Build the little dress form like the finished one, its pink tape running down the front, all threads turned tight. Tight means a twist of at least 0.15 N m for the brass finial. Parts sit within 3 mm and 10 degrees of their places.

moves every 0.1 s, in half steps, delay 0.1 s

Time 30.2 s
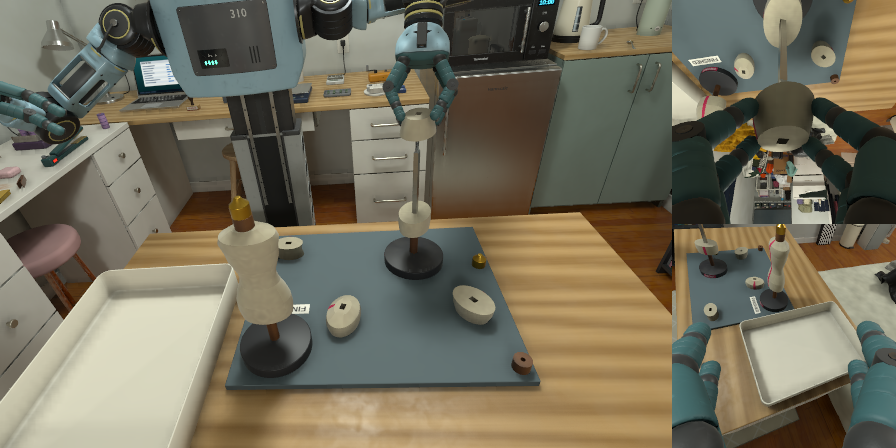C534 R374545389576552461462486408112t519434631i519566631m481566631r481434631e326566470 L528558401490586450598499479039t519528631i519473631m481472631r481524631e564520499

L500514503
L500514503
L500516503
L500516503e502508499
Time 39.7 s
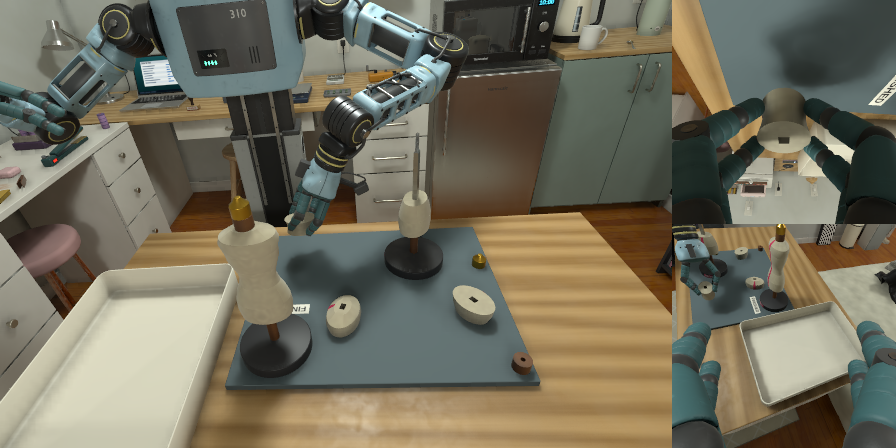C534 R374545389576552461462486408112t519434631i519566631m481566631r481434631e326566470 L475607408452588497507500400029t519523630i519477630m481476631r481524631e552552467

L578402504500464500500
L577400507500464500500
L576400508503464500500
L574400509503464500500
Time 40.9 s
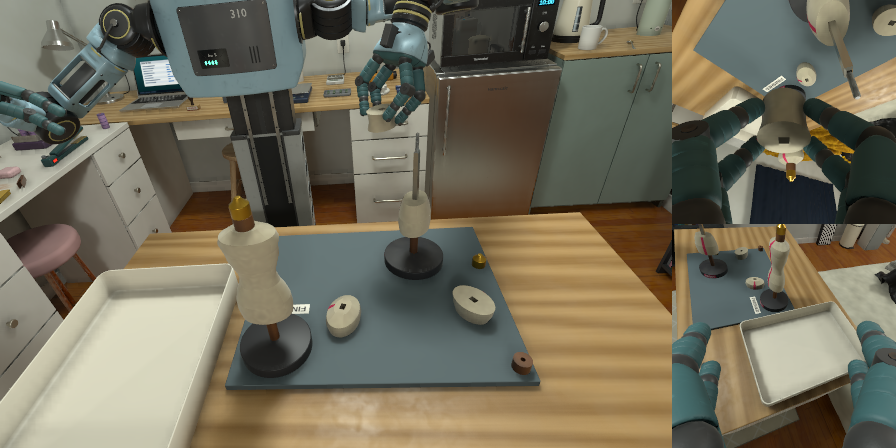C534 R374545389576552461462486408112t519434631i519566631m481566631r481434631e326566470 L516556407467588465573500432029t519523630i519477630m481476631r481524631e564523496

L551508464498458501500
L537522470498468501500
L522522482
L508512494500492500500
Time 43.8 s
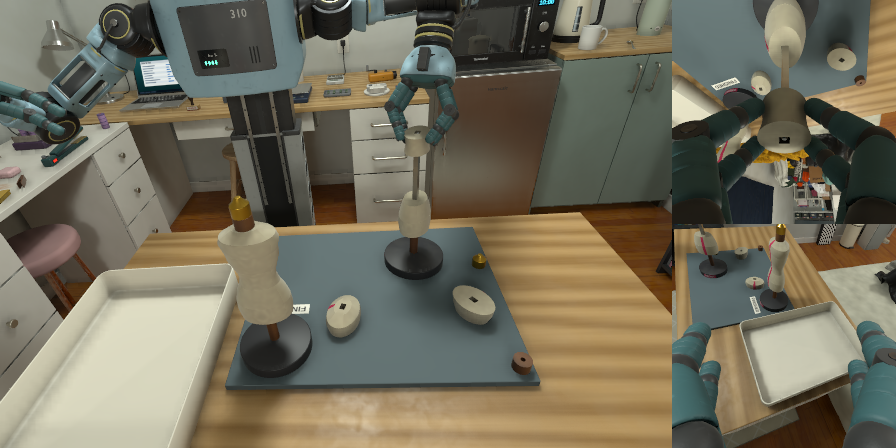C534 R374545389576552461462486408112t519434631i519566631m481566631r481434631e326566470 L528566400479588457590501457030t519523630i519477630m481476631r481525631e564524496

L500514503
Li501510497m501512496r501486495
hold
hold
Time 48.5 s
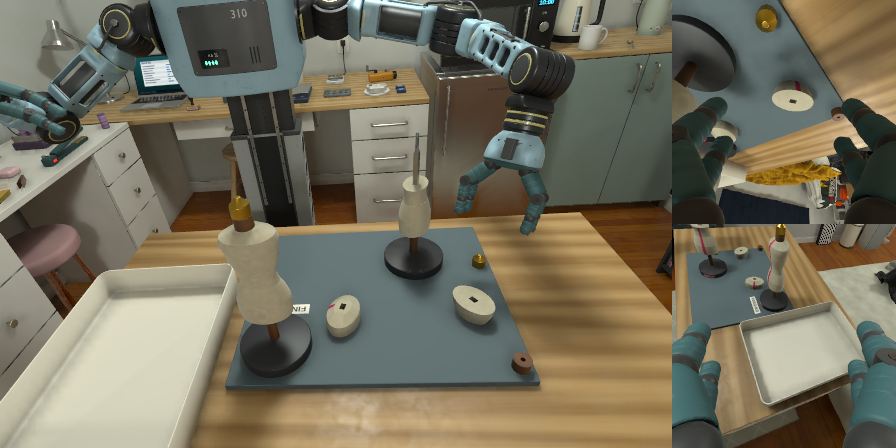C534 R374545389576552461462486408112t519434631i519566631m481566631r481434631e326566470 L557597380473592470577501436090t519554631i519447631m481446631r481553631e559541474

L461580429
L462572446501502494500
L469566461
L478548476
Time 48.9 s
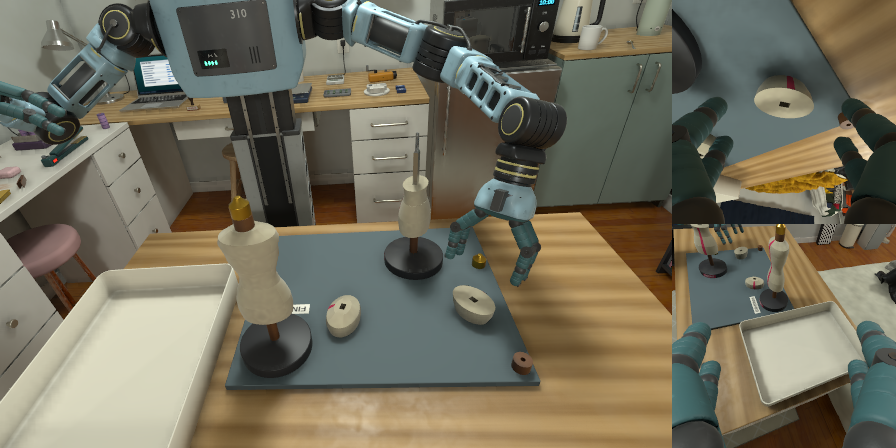C534 R374545389576552461462486408112t519434631i519566631m481566631r481434631e326566470 L551610368475593472575501434090t519554631i519447631m481446631r481553631e549548459

L488528489499500498500
hold
hold
hold
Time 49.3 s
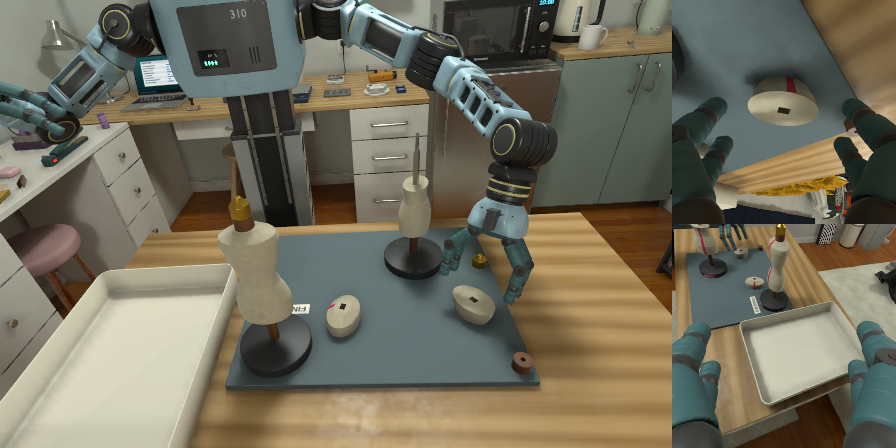C534 R374545389576552461462486408112t519434631i519566631m481566631r481434631e326566470 L549615366475593472575500434090t519554631i519447631m481446631r481553631e544551455

L499512498
L496524495
L494534492
L492538491
L494536492
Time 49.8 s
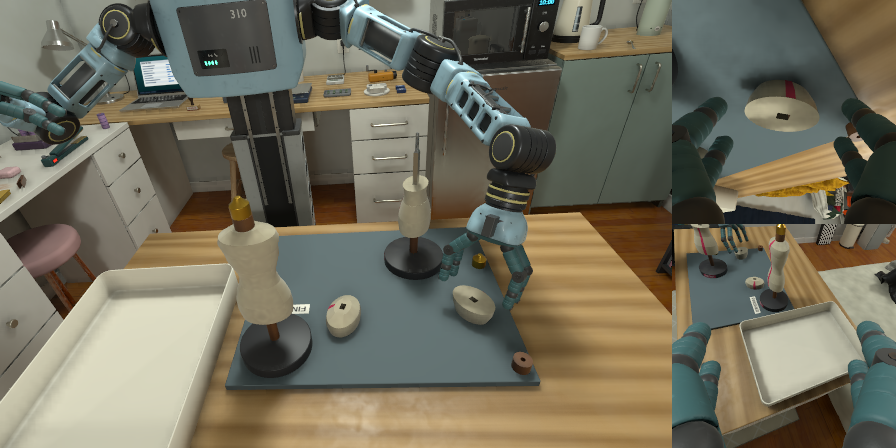C534 R374545389576552461462486408112t519434631i519566631m481566631r481434631e326566470 L548618365475593472575500434090t519554631i519447631m481446631r481553631e542552453

L492532493t500494500i500505500m500506500r500494500
L493528495t500488500i500511500m500512500r500488500
L495522497t500488500i500511500m500512500r500488500
L497514500t500488500i500511500m500512500r500488500
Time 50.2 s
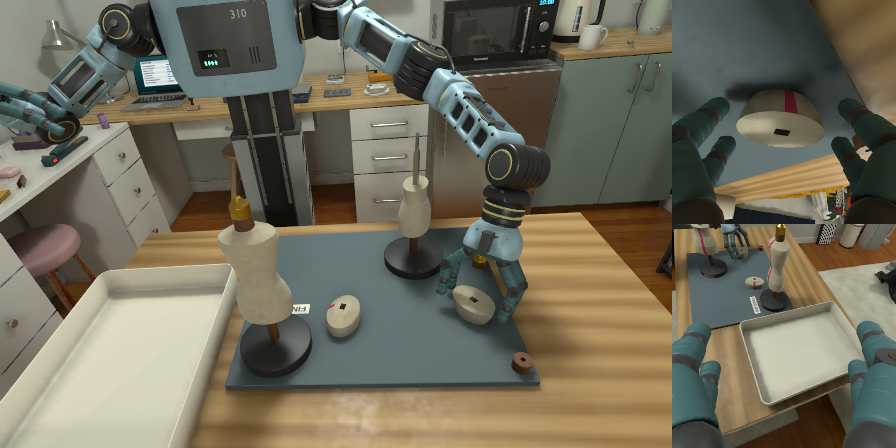C534 R374545389576552461462486408112t519434631i519566631m481566631r481434631e326566470 L547624363475593472575500434081t519548631i519451631m481451631r481549631e537554449

Lt500488500i500511500m500512500r500488500
Lt500488500i500511500m500512500r500488500
L500502503t500488500i500507500m500512500r500493500
Lt500488500i500498500m500499500r500501500
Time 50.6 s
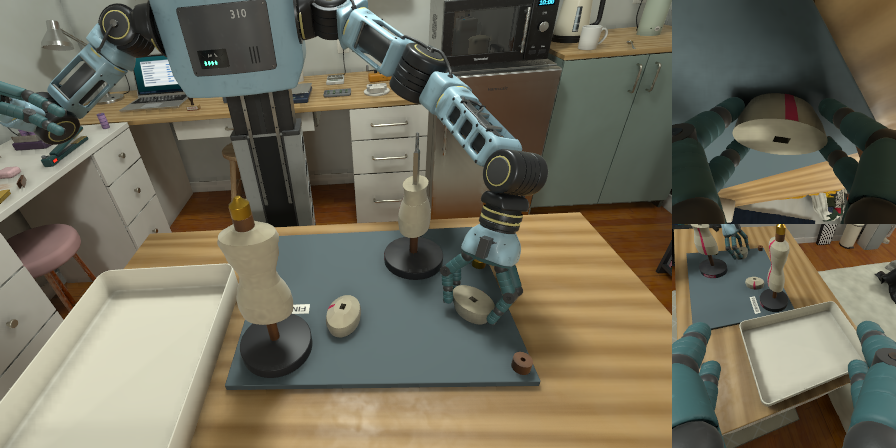C534 R374545389576552461462486408112t519434631i519566631m481566631r481434631e326566470 L547626363475593472575500434055t519533631i519462632m481464631r481537631e536554448

Lt500496500i500501500m500501500r500498500
Lt500496498i500510498m500510498r500489498
Lt500493497i500521497m500521496r500481497
Lt500489496i500525495m500525494r500478495
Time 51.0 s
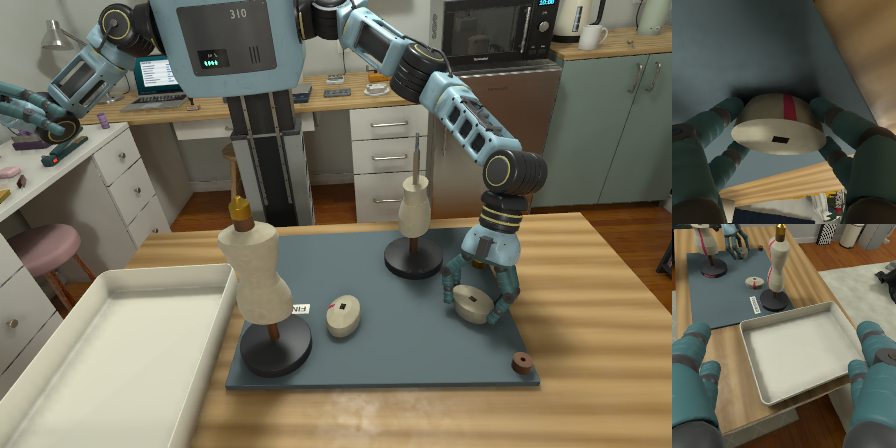C534 R374545389576552461462486408112t519434631i519566631m481566631r481434631e326566470 L547626363476593472575500434051t519528631i519461631m481465631r481536631e536554449

L501498502500498500500m500522495r500479496
L498478504500494500500t500489497m500519495r500479496
L495454509500486500500i500521496e551478538
L488428520500470500500
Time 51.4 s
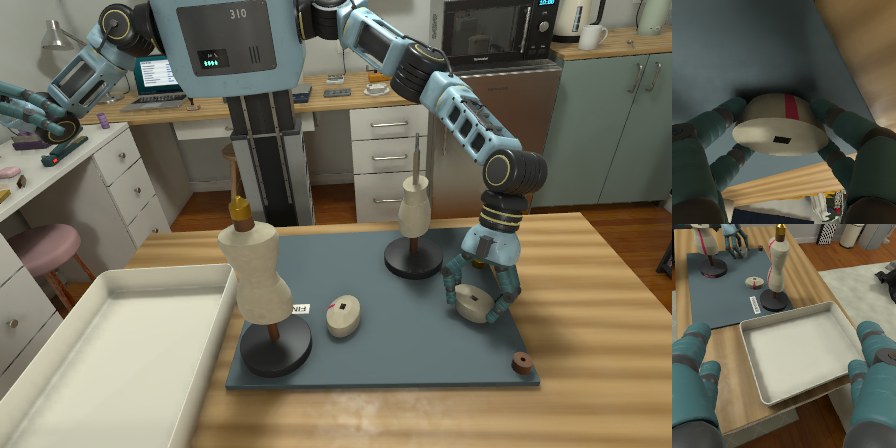C534 R374545389576552461462486408112t519434631i519566631m481566631r481434631e326566470 L547625363476593471576500435048t519527630i519463631m481469631r481535631e537554449

L482414532500454500500m500519496
L480406539501442502500
L484404541500436503500
L492400538500434503500
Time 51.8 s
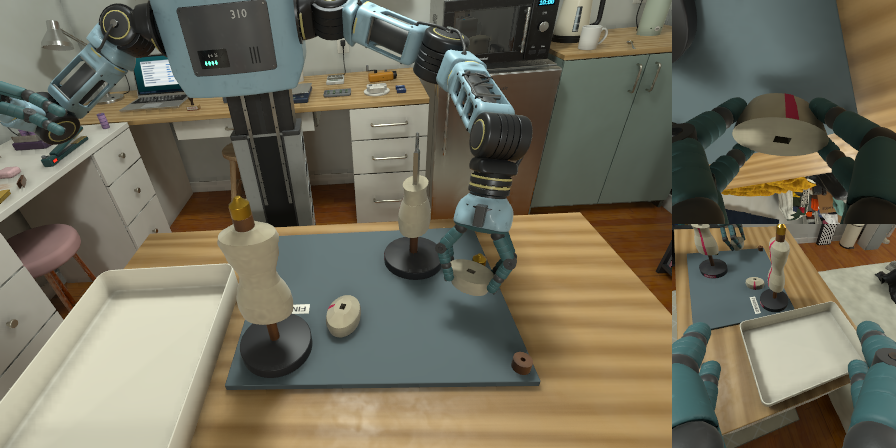C534 R374545389576552461462486408112t519434631i519566631m481566631r481434631e326566470 L545611367484593467589499455048t519527630i519463631m481469631r481535631e550548461

L499396534500432500500
L504390530501432502500
L508388529503432500500
L511386530503432500500
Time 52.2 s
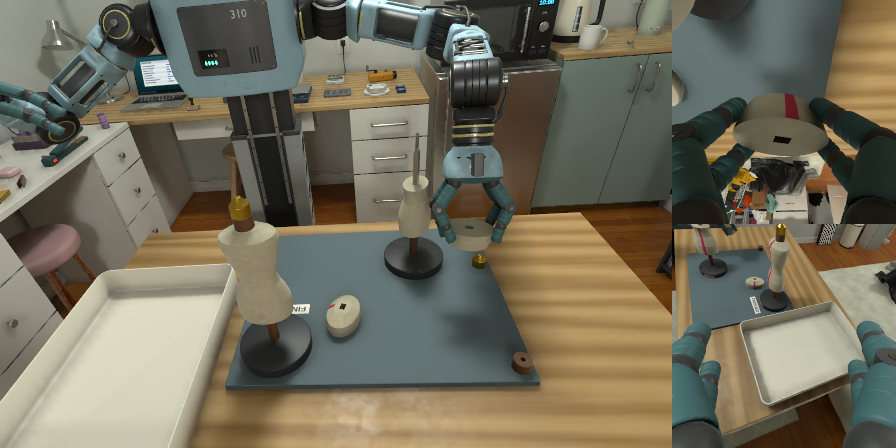C534 R374545389576552461462486408112t519434631i519566631m481566631r481434631e326566470 L544593373498593463600499494048t519527630i519463631m481469631r481535631e557541469

L511384530503432500500
L508388532501432502500
L501394533501432502500
L492406538500430500500e492476478
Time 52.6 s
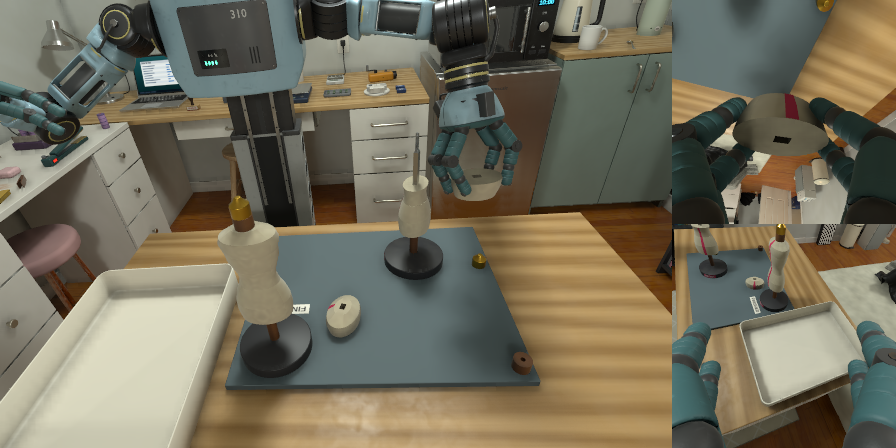C534 R374545389576552461462486408112t519434631i519566631m481566631r481434631e326566470 L546574378512593466594500534048t519527630i519463631m481469631r481535631e558536470

L480418539500430500500e488476469
L470432545502430499500
L459446548502432499500
L449462551500432500500
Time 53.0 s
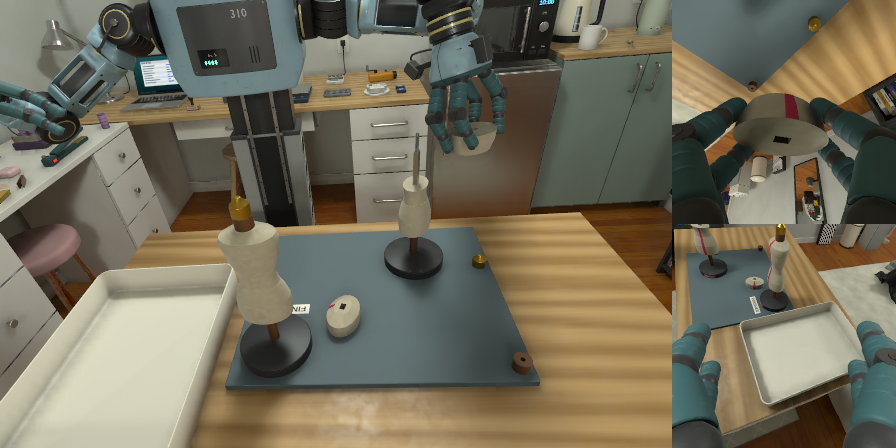C534 R374545389576552461462486408112t519434631i519566631m481566631r481434631e326566470 L544559385525593474573500569048t519527630i519463631m481469631r481535631e557533467

L443476551500434500500e485478468
Re501496492 L439492549500438500500e488462476
L442502546500446497500e488452482
Re501494494 L449514541500454497500e490458485
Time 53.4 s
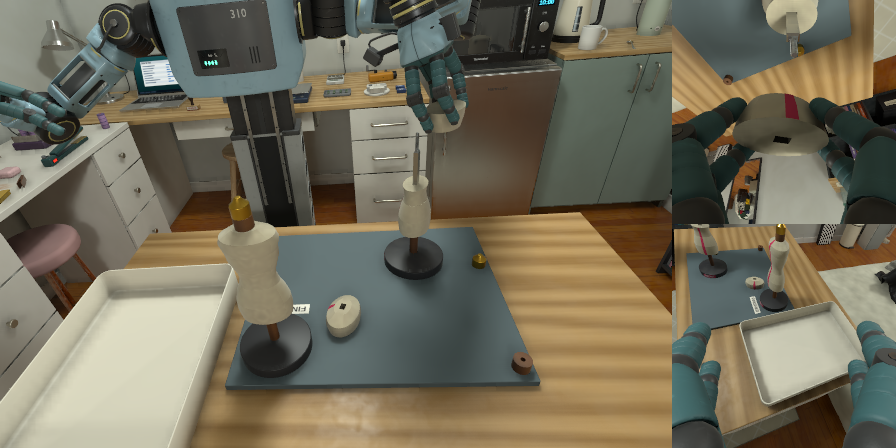C534 R374545389576552461462486408112t519434631i519566631m481566631r481434631e326566470 L535554393533593485541500591048t519527630i519463631m481469631r481535631e555530463

L459520533502464499500e490472485
L474518521e494480492
L488510510501490502500e496488495
Le497494497
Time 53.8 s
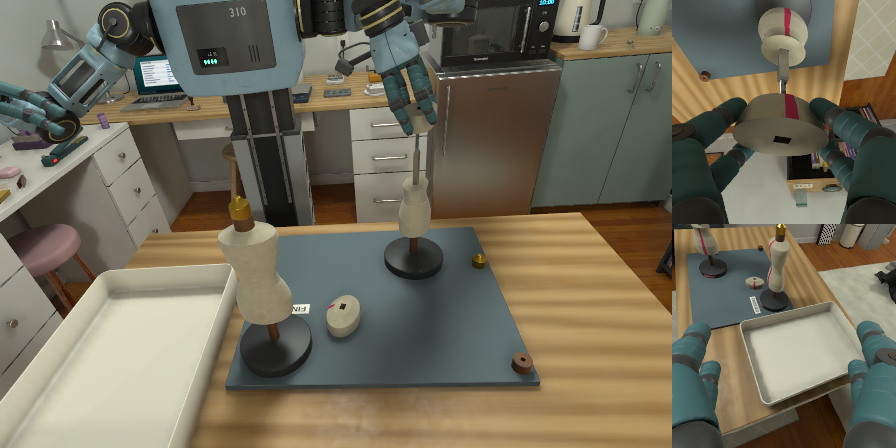C534 R374545389576552461462486408112t519434631i519566631m481566631r481434631e326566470 L527556399537593493519499598048t519527630i519463631m481469631r481535631e554524461

hold
hold
Lt499489498i501521497m501519496r501479496
L501504502500502503500i501521497m501519496r501479496
L504508502i501521497m501519496r501479496
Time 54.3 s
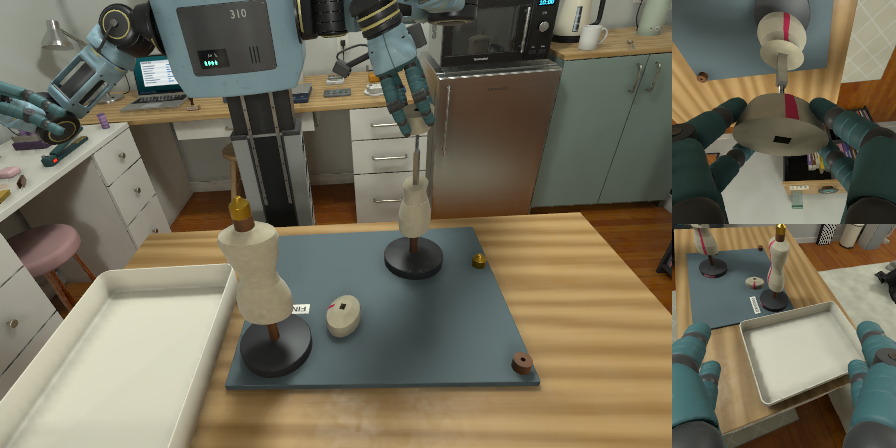C534 R374545389576552461462486408112t519434631i519566631m481566631r481434631e326566470 L527557400537593494517499598048t519527630i519463631m481469631r481535631e554524461

L504510502t499489497i501521496m501519496r501479496e501490504
L503514503i501521496m501519496r501479496
L500514503i501521496m501519495r501479496
L500514503i501521496m501519495r501479496
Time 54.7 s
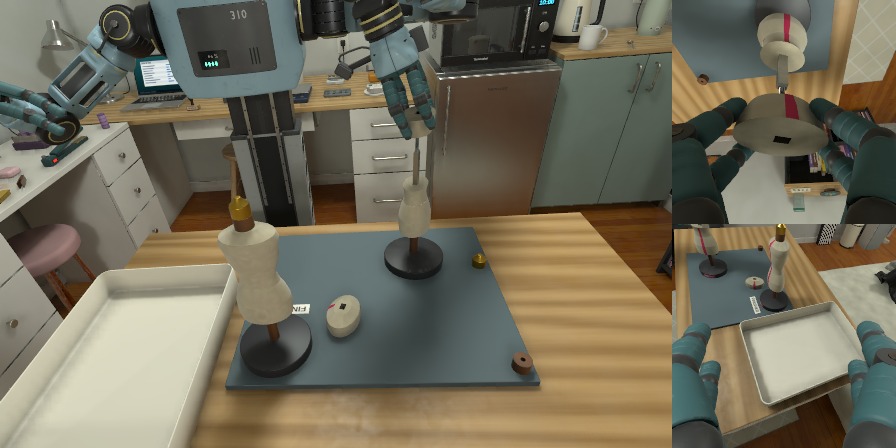C534 R374545389576552461462486408112t519434631i519566631m481566631r481434631e326567469 L527558400536593494518500598048t519527631i519463631m481469631r481535631e554523462

L500514503i501521496m501519495r501479496
L500516503i501521496m501519495r501479496
L500516503i501521496m501519496r501479496
L500516503i501521496m501519496r501479496
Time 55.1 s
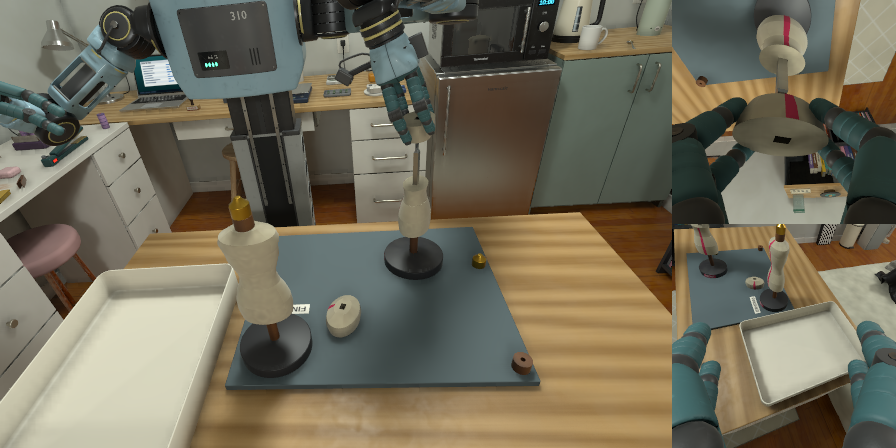C534 R374545389576552461462486408112t519434631i519566631m481566631r481434631e326567469 L527560400536593494518500598048t519527631i519463631m481469631r481535631e554524462

L501514502i501521496m501519496r501479496
L501514502i501521496m501519495r501479496
L500514503i501521496m501519495r501479496
L500514503i501521496m501519495r501479496
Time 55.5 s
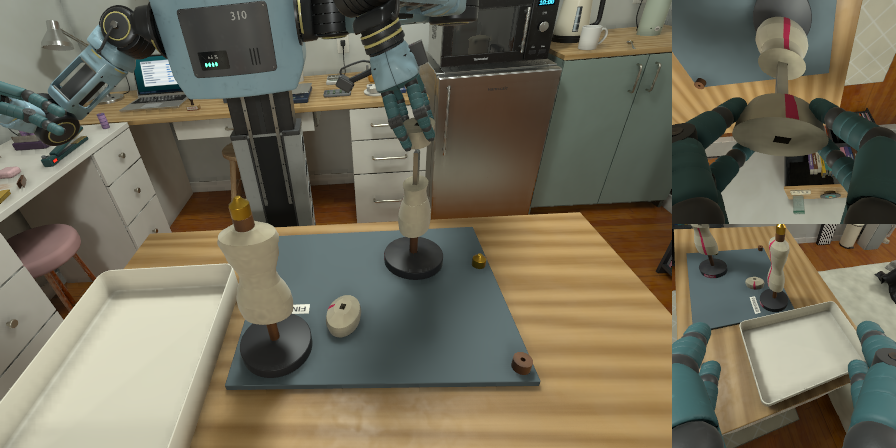C534 R374545389576552461462486408112t519434631i519566631m481566631r481434631e326567469 L527563400536593494518499598048t519527631i519463631m481469631r481535631e554525463

L500514503i501521496m501519496r501479496
L501514502i502521496m501519496r501479496
L500516503i502521496m501519496r502479496
L500516503i502521496m502519495r502479496
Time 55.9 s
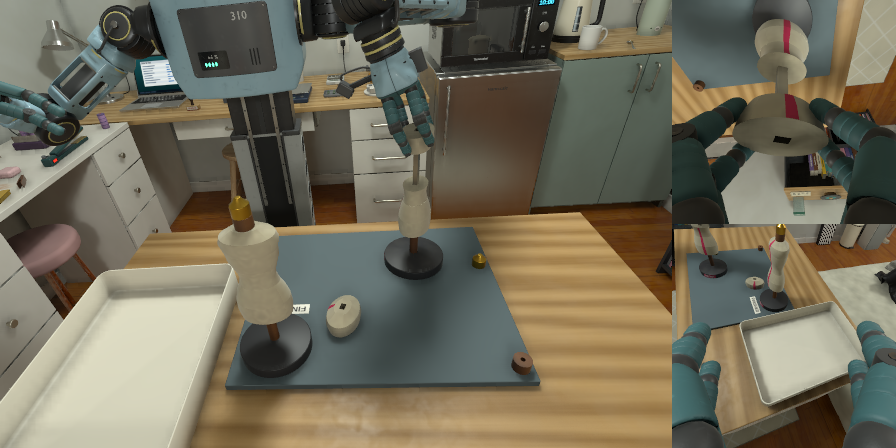C534 R374545389576552461462486408112t519434631i519566631m481566631r481434631e326567469 L527565400536593494518499598048t519527631i519463631m481469631r481535631e555525463

L500516503i502521496m502519495r502479496
L501514502i502521496m502519495r502479496
Li502521496m502519496r502479496
Li502521496m502519496r502479496
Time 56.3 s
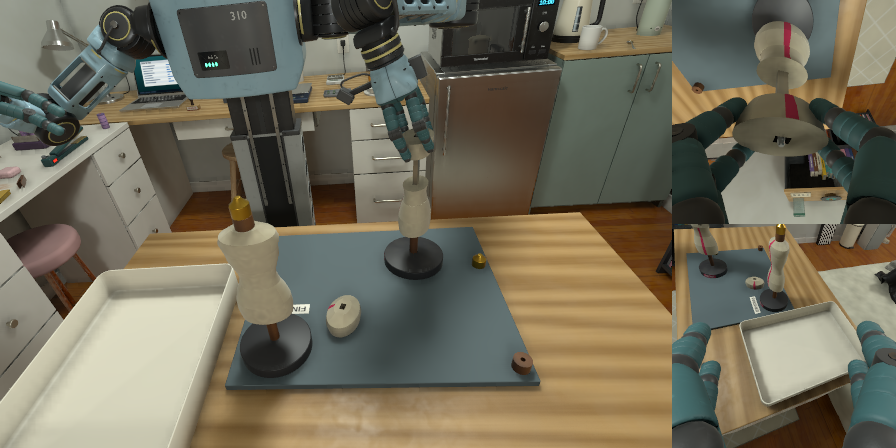C534 R374545389576552461462486408112t519434631i519566631m481566631r481434631e326567469 L527568400536593494518500598048t519527631i519463631m481469631r481535631e555526463

Li502521496m502519496r502479496
L500502503i502521496m502519495r502479496
Li502521496m502519495r502479496
L500506503i502521496m502519495r502479496
L500518503i502521496m502519496r502479496
L500534503i502521496m502519496r502479496
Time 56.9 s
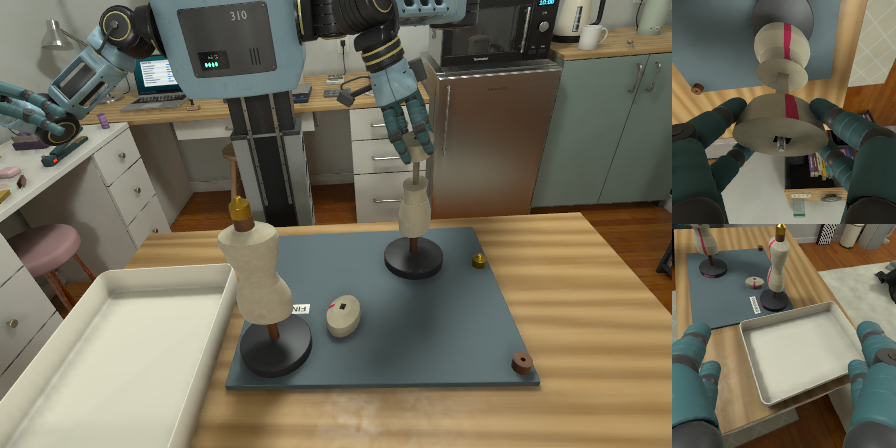C534 R374545389576552461462486408112t519434631i519566631m481566631r481434631e326567469 L527568400535593494518500598048t519527631i519463631m481469631r481535631e555526463

L501548502i502521496m502519496r502479496
L501552502i502521496m502519496r502479496
L500548503i502521496m502519496r502479496
L500542503i502521496m502519495r502479496
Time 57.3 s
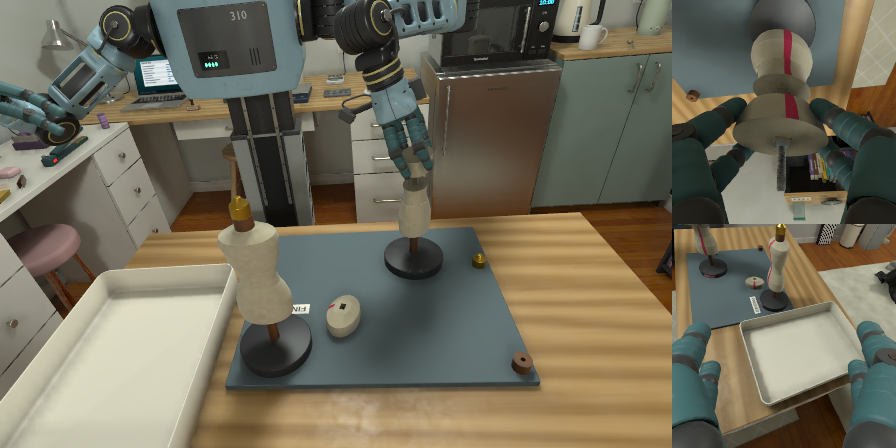C534 R374545389576552461462486408112t519434631i519566631m481566631r481434631e326567469 L527576399536593494518499598048t519527631i519463631m481469631r481535631e555528463

L500532503i502521496m502519495r502479496
L500524503t500492498i501516497m501514497r501484497
L500516503t500497500i500505500m500505500r500495500
L500510503t500501500i500499500m500499500r500501500
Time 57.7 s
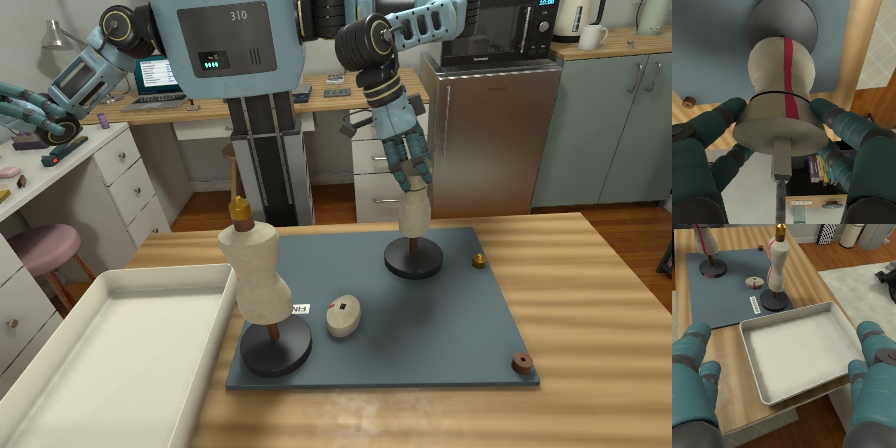C534 R374545389576552461462486408112t519434631i519566631m481566631r481434631e326567469 L527581400536593494518499598048t519527631i519463631m481469631r481536631e555530463

Lt500503500i500497500m500497500r500503500
Lt500505500i500495500m500496500r500505500
L501504502t500522500i500483500m500484500r500517500
Lt500524500i500477499m500475499r500519500
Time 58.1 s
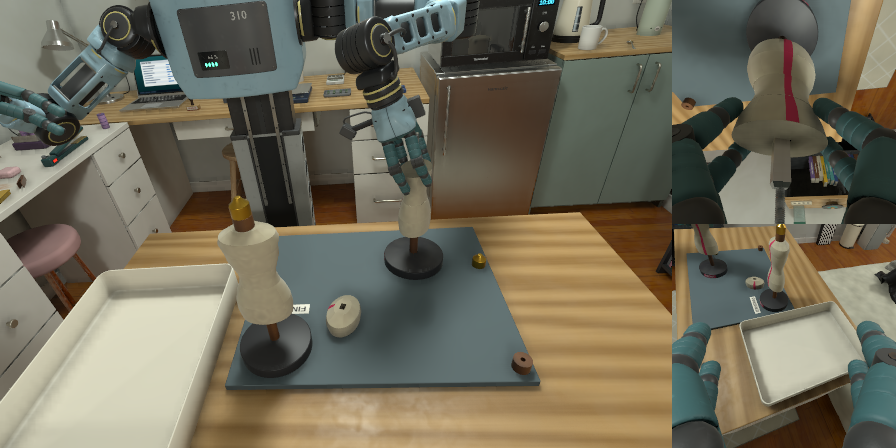C534 R374545389576552461462486408112t519434631i519566631m481566631r481434631e326567469 L527582400536593494518500598056t519532631i519459631m481464631r481539631e555531463

Li500486500m500481500r500512500
Li500497500m500491500
Li500503500m500499500
L490490503500502500500
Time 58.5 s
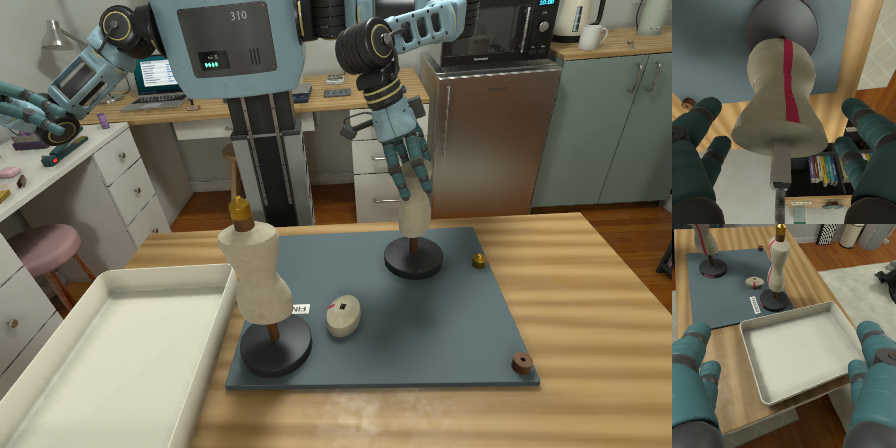C534 R374545389576552461462486408112t519434631i519566631m481566631r481434631e326567469 L527582400536593494518500598094t519554631i519443631m481445631r481554631e555531463

L475474504500504500500t500498500i500501500r500499500
L454454501500510500500t500494500i500504500m500505500r500496500e485480478
L436438497501518502500i500504500e478470466
L420438490500532503500t500494500i500504500m500505500r500495500
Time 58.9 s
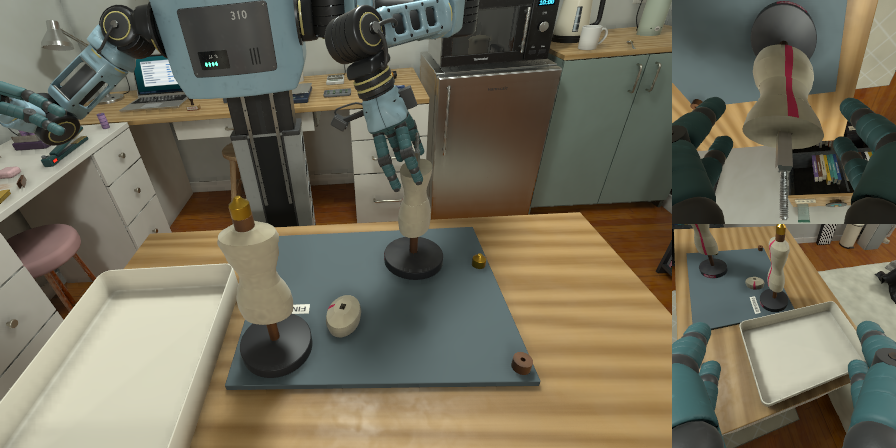C534 R374545389576552461462486408112t519434631i519566631m481566631r481434631e326567469 L522577400535593493522500598088t519550631i519447631m481447631r481552631e554529462

L411448482500546503500i500504500m500505500r500495500
L413478475500558503500i500504500m500504500
L425510471501562502500i500504500
L440542466503566503500t500496500i500504500m500505500r500496500
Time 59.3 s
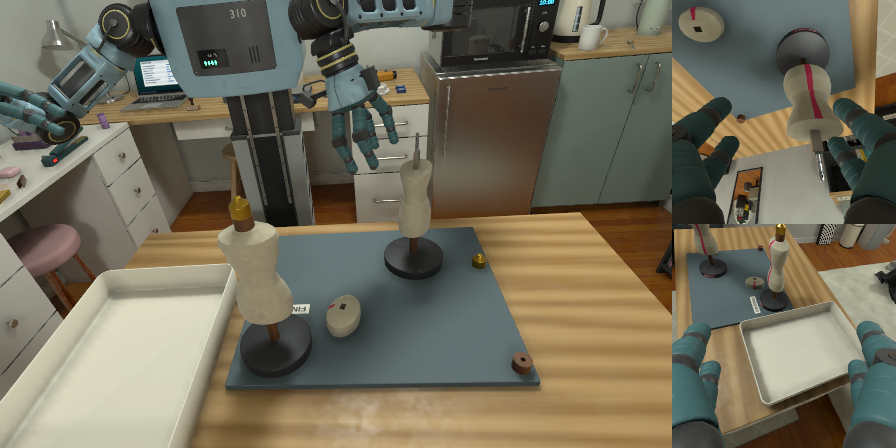C534 R374545389576552461462486408112t519434631i519566631m481566631r481434631e326566470 L507569396531594484548500588079t519546631i519451631m481452631r481547631e549526455

L456564464503566503500t499500500i500502500m500501500r500499500
L466582461501566504500
L473592457500566503500t500502500
L480598452500568503500
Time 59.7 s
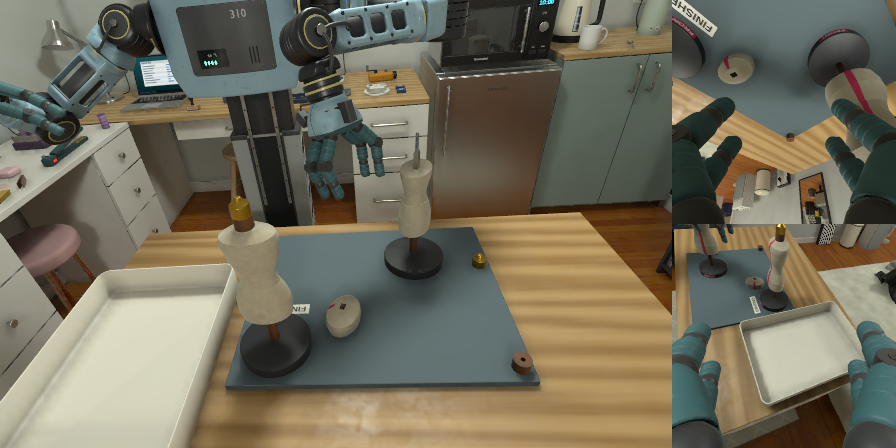C534 R374545389576552461462486408112t519434631i519566631m481566631r481434631e326566470 L499580389521595475578499562076t518546631i519453631m481454631r481546631e547529452

L484600449500568503500e492526493
L486600444500566503500
L488596440498566501500
L490590439500562500500
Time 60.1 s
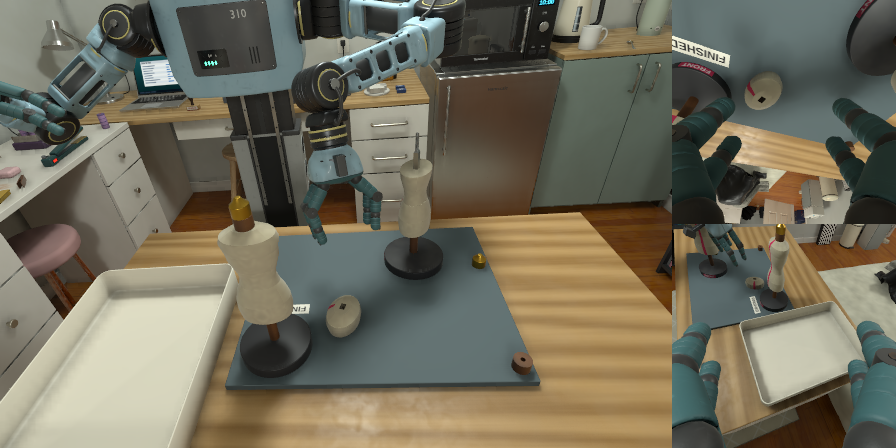C534 R374545389576552461462486408112t519434631i519566631m481566631r481434631e326566470 L495597379509595470596500527076t519546631i519453631m481454631r481546631e545534450

L491582438498558501500
L492574445498546501500
L493566457498532501500
L496548473498518501500
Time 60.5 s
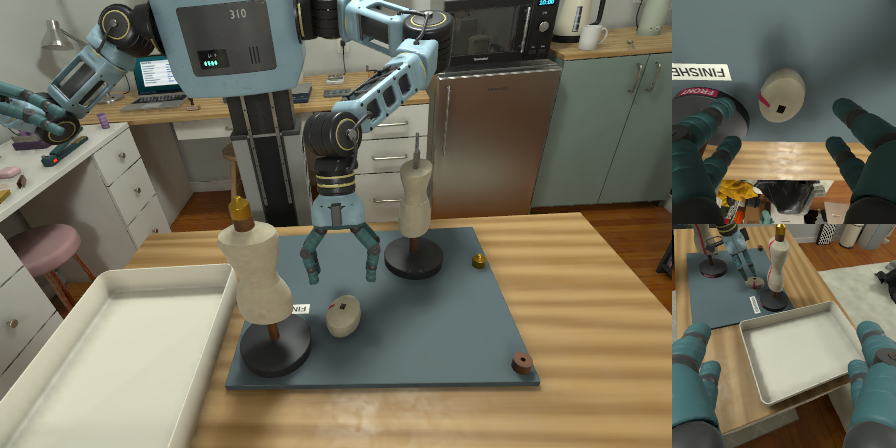C534 R374545389576552461462486408112t519434631i519566631m481566631r481434631e326566470 L493611369498595470600500494076t519546631i519453631m481454631r481546631e539540446

L500528487
hold
hold
L503502503499500498500
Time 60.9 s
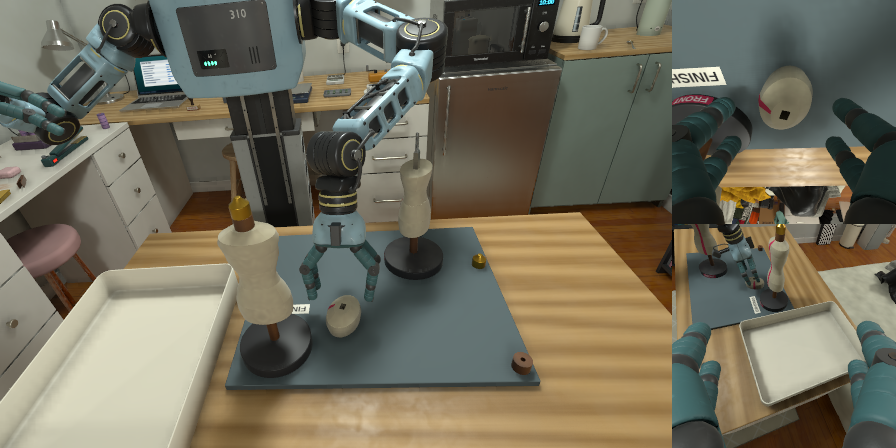C534 R374545389576552461462486408112t519434631i519566631m481566631r481434631e326566470 L492615366496595469599500489076t519546631i519453631m481454631r481546631e536543444

hold
L501500502
hold
L502508499
L502520496
